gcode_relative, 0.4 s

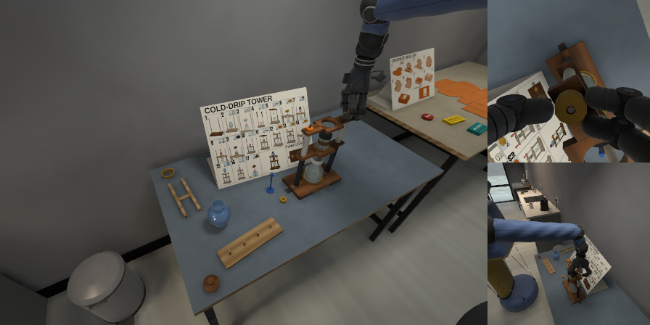R 796 -533 324, -1 0 -100, -97 24 1, 27, tips 0 -25 158, 15 24 160, -15 24 160. Base. Head -10 43. Camera 138 -23 775, 72 -13 -69, -18 -98 0

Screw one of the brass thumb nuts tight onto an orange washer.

G91 G1 X0.0 Y0.9 Z-0.4 A0.6 B-0.3 C41.1 S27.8
M100 (thumb) 0.0 -1.1 -0.2
